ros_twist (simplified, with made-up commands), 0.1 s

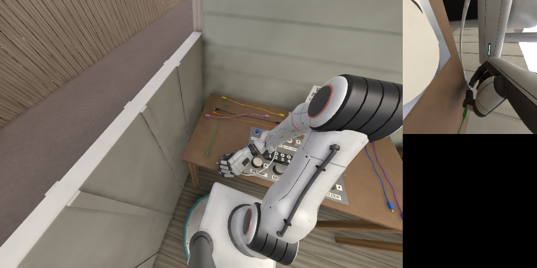R 305 190 19, 4 77 -64, -100 4 0, 0, tips 24 52 154, 26 82 157, 9 61 100, -14 57 90, -30 56 81. Base. Head 22 56. Camera 7 183 751, 51 21 -83, 37 -93 0

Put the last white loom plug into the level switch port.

twist: {linear: {x: -0.001, y: 0.002, z: 0.016}, angular: {x: 0.00, y: 0.00, z: 0.00}}
gripper: {position: 0.000}
thumb: {thumb_x: -0.011, thumb_y: -0.038, thumb_z: 0.029}
index: {index_x: -0.005, index_y: 0.031, index_z: 0.031}
middle: {middle_x: 0.000, middle_y: 0.000, middle_z: 0.000}
ring: {ring_x: 0.000, ring_y: 0.000, ring_z: -0.010}
little: {little_x: 0.000, little_y: 0.000, little_z: 0.000}
cmd_vel: {linear: {x: 0.000, y: 0.000}, angular: {z: 0.00}}
head: {pan: 0.00, tilt: 0.00}
